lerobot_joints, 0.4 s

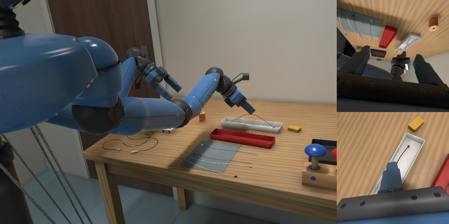R joints -7 61 41 -33 -77 -126, 829 -243 81, 45 -47 -76, -73 -69 0, 0. L joints -5 47 90 45 -111 -44, 655 20 191, 19 -68 -71, 97 25 2, 94. Torso joints 477. Camera -345 -780 597, 71 60 -36, 60 -79 -12
{"right_j1.pos": -6.9, "right_j2.pos": 61.0, "right_j3.pos": 41.4, "right_j4.pos": -32.5, "right_j5.pos": -77.4, "right_j6.pos": -126.4, "right_grip.pos": 0, "left_j1.pos": -4.8, "left_j2.pos": 47.1, "left_j3.pos": 90.1, "left_j4.pos": 44.8, "left_j5.pos": -110.6, "left_j6.pos": -44.5, "left_grip.pos": 100, "t1.pos": 477.4}

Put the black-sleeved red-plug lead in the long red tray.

{"right_j1.pos": -6.9, "right_j2.pos": 63.1, "right_j3.pos": 44.4, "right_j4.pos": -32.1, "right_j5.pos": -81.7, "right_j6.pos": -129.1, "right_grip.pos": 0, "left_j1.pos": -4.8, "left_j2.pos": 47.1, "left_j3.pos": 90.0, "left_j4.pos": 44.8, "left_j5.pos": -110.6, "left_j6.pos": -44.5, "left_grip.pos": 100, "t1.pos": 477.4}
